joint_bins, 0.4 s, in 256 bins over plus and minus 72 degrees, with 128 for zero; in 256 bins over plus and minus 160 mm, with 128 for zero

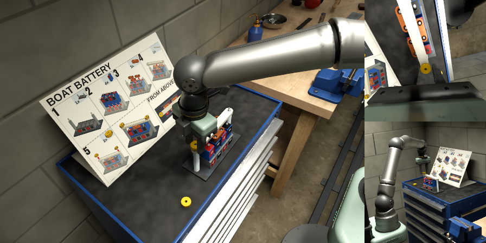R joints -30 27 1 79 0 74 132, 525 290 1089, 0 0 -100, -98 19 0, 35. Torso joints 504. Camera 269 608 1603, 47 -51 -72, -78 -63 -7

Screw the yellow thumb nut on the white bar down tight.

137 128 141 128 122 128 57 82 128
